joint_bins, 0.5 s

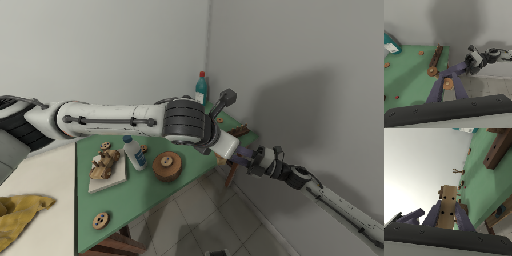R joints -9 49 -14 107 -36 35 -13, 458 -157 846, 55 84 0, 0 -1 -100, 43. L joints 89 12 -85 115 57 -70 -121, 415 -145 931, 41 -52 -75, -77 -64 2, 27. Torso joints 282. Base. Head -6 43. Camera 153 -8 1257, 73 -7 -68, -10 -100 0

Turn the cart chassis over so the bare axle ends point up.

128 128 128 128 128 128 128 65 128 128 128 128 128 128 128 53 128 128 128 134 128 128
